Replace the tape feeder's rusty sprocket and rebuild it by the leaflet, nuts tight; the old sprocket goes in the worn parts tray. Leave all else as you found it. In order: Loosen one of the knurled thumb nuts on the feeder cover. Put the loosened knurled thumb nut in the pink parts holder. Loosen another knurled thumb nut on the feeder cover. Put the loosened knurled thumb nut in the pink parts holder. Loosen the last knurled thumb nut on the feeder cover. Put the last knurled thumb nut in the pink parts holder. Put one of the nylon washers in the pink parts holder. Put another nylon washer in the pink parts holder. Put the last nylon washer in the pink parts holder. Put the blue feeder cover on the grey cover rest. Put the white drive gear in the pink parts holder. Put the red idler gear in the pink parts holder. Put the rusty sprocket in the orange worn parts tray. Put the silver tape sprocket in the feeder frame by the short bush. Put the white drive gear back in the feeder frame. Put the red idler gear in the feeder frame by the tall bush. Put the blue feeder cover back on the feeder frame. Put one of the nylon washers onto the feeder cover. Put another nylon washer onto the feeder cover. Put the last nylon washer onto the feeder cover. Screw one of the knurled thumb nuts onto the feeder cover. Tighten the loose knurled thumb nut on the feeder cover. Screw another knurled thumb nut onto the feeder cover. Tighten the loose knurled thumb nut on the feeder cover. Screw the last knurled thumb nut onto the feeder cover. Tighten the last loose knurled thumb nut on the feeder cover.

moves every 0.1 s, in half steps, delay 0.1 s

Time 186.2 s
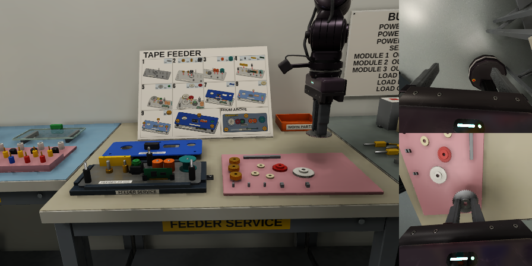C518 R566553414500600500503500600021e617427414 L394537317500600500566500575110e421440255

R377496490
R377500490
R377500485
R378498484
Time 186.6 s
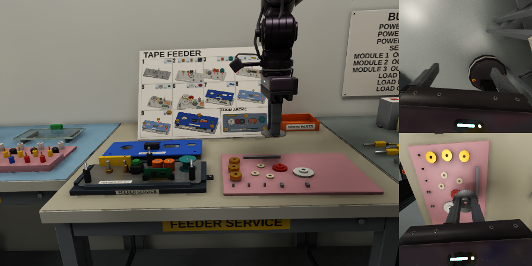C518 R539552412500600500503500600021e602444422 L393537317500600500566500575110e421440255

R379496486e388556518
R378498488e382544512
R378498488
R378498488
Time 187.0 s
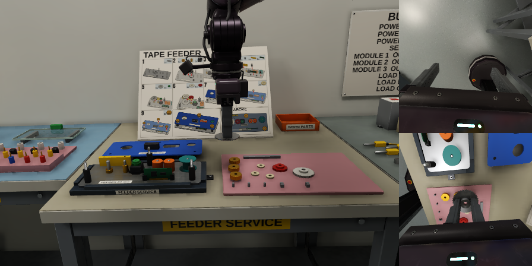C518 R512552410500600500503500600021e579456426 L394537317500600500566500575110e421440254

R381498487
R382498486e378504481
R381498487e375490474
R379496491e376492461
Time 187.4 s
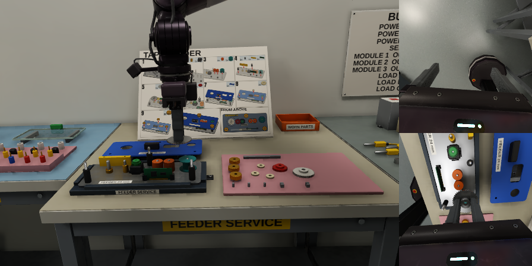C518 R488552408500600500503500600021e553461423 L393537317500600500566500575110e421440254

R381498487e383496446
R384504487e381494431
R394512489e385486417
R429524493e415492424
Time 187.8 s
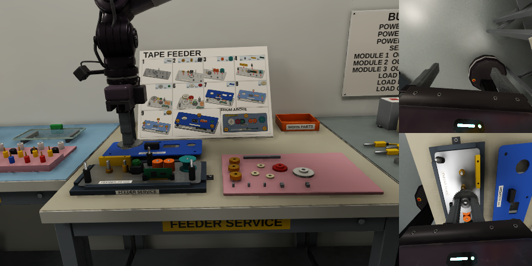C518 R457553405501600499503501600021e527459412 L393537317500600500566500575110e421440254

R468534499
R493526503
hold
hold
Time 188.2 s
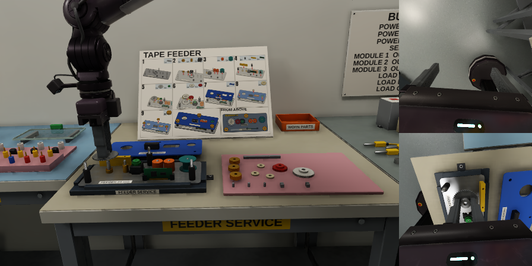C518 R446559404500600500502500600021e514459401 L393538316500600500566500575110e421440254

hold
hold
hold
R507496497
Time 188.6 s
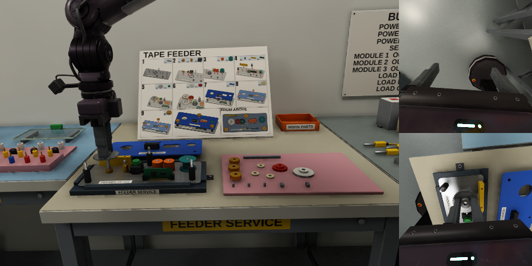C518 R446559404500600500503500600021e514459401 L393537317500600500566500575110e421440254

R510496499
hold
R507498500
hold
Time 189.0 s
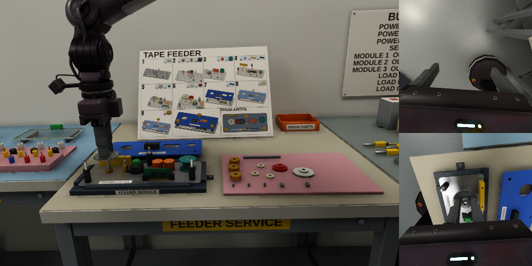C518 R447559404500600500503500600021e515459401 L393537317500600500566500575110e421440254

hold
R504504500
R504510500
R506510499
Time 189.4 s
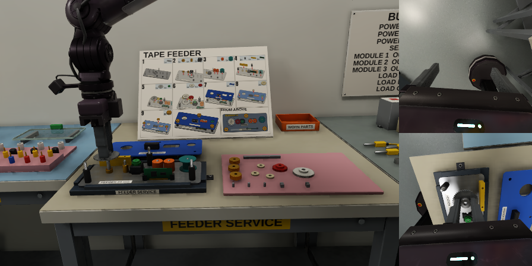C518 R447559404500600500502500600021e515459401 L393537317500600500566500575110e421440254

R506506499
R506504499
R506504499
R504510500
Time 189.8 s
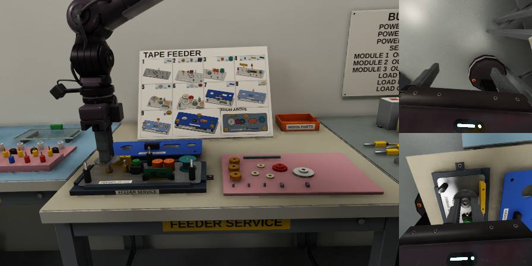C518 R447561404500600500503500600021e514460400 L393537317500600500566500575110e421440254

R506516499
R506520499
R506518499
R506510499
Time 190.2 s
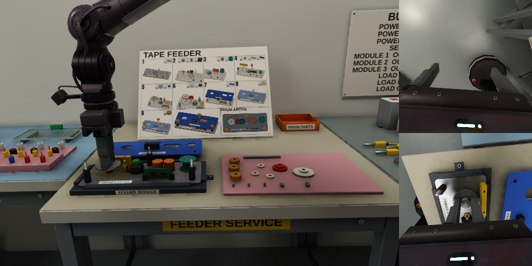C518 R447565404500600500503500600021e513461397 L393537317500600500566500575110e421440254

hold
hold
R506498499500500500510
R506498499500500500509
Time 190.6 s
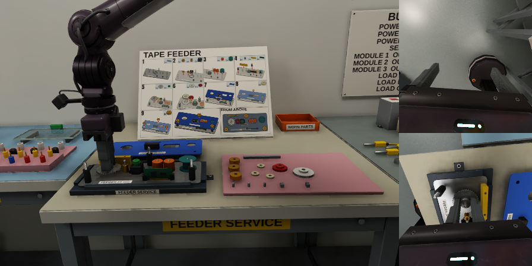C518 R447567404500600500503500600021e512462395 L393537317500600500566500575110e421440254

hold
hold
hold
hold
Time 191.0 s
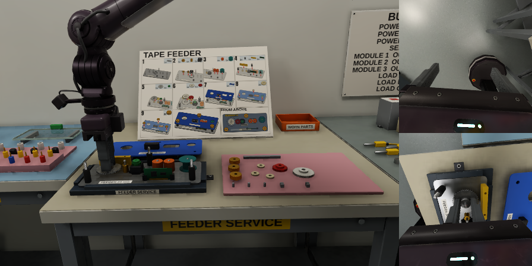C518 R447567404500600500502500600028e512462395 L393537317500600500566500575110e421440254

R506492499
R506470499
R510448499
R534436498
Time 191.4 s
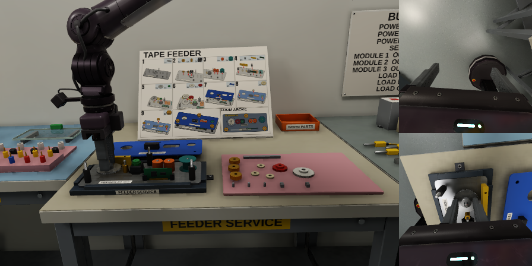C518 R447565404500600500503500600030e513461397 L393538317500600500566500575110e421440254

R559434496
R586452497
R609478495
R622494493
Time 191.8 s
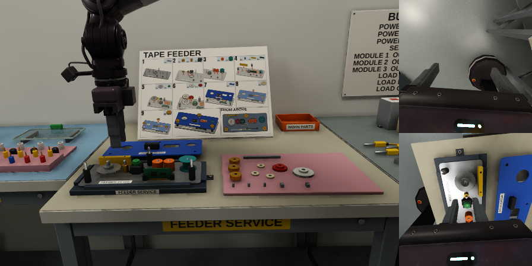C518 R458552404500600500502500600030e528459413 L393537317500600500566500575110e421440254

R623498491e598498547
R621500490e596492538
R621502490e598492528
R623502491e601488520
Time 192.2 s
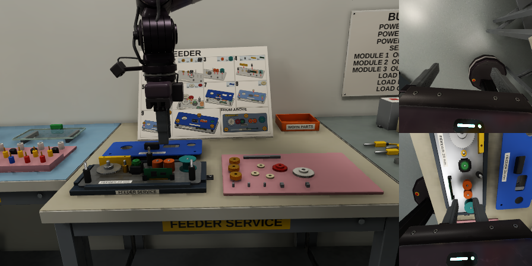C518 R484551402500600501503500600030e551459424 L394537317500600500566500575110e421440254

R622500493
R622500493
R619500494
R619500494
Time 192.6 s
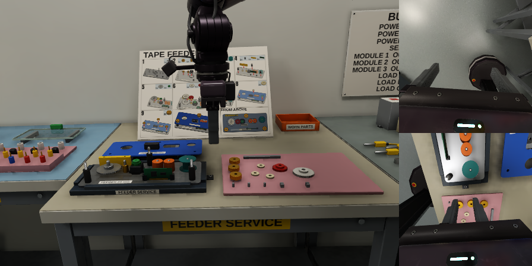C518 R510551400500600500503500600030e574455427 L393537317500600500566500575110e421440254

R620500492
R620502492
R617506493
R606528493
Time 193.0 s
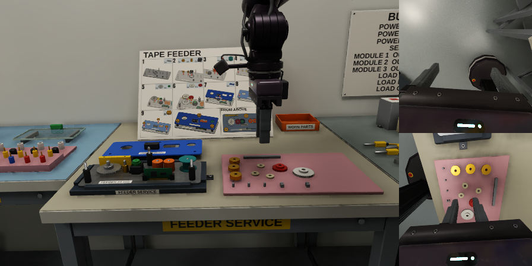C518 R536551399500600500503500600030e598446424 L394537317500600500566500575110e421440254

R591552493
R560558497
R526552500
R507534497
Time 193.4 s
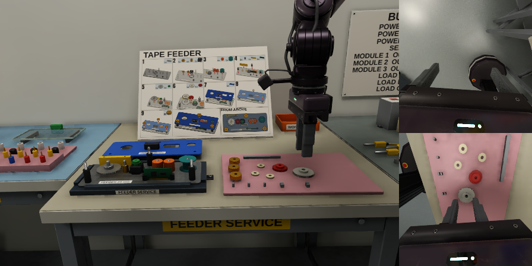C518 R556561398500600500502500600030e609440419 L394537317500600500566500575110e421440255

hold
hold
hold
R503498499
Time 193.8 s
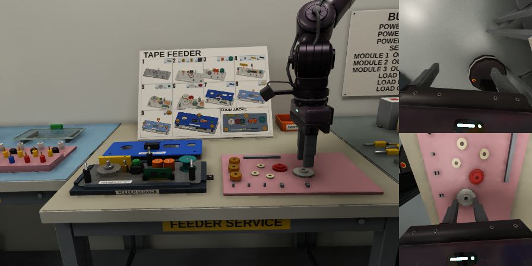C518 R556565398500600500503500600030e608442419 L393537317500600500566500575110e421440255

hold
R500500500
R499500502
R499500502
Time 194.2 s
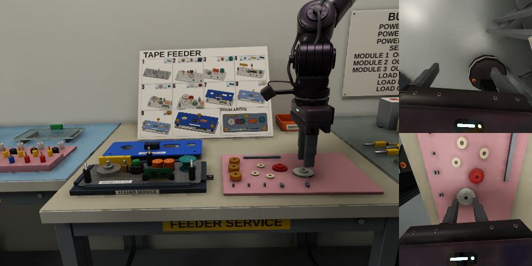C518 R556565398500600500503500600030e608442419 L394537317500600500566500575110e421440255

hold
hold
R501512498
R500526500
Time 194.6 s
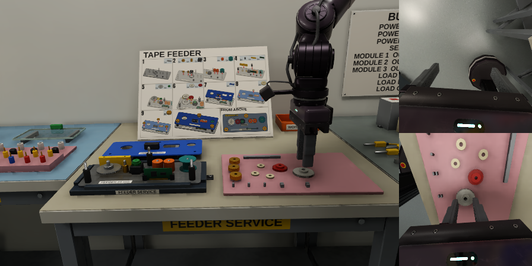C518 R556565398500600500503500600030e607442419 L394537317500600500566500575110e421440255

R500526500
R501518498
R502508497
hold
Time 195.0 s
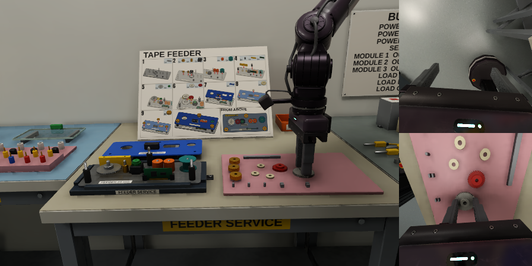C518 R556570398500600500502500600030e605446420 L393537317500600500566500575110e421440255

R503500499
hold
hold
hold
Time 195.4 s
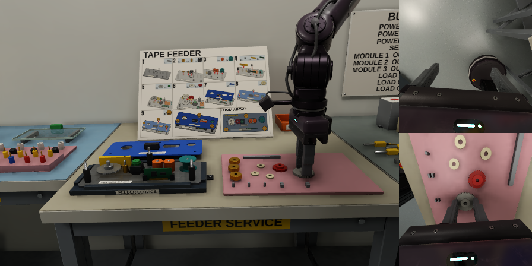C518 R556571398500600500503500600030e605446420 L394537317500600500566500575110e421440254

R501500498
hold
hold
R501500498500500500470
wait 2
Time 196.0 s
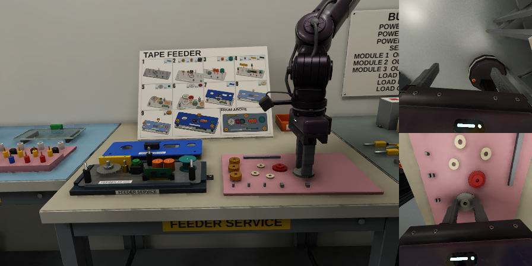C518 R556571398500600500503500600030e605446420 L394537317500600500566500575110e421440255

hold
hold
hold
R501496498
R501472498
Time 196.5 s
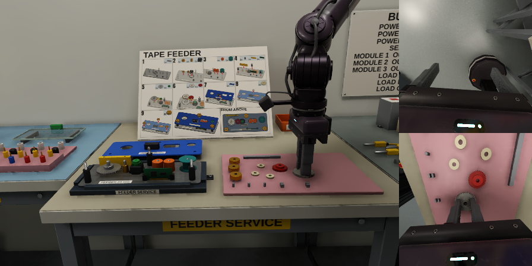C518 R556571398500600500503500600019e605446420 L394537317500600500566500575110e421440255

R494442499
R468422499
R435418502
R404442504500500500500e440524529
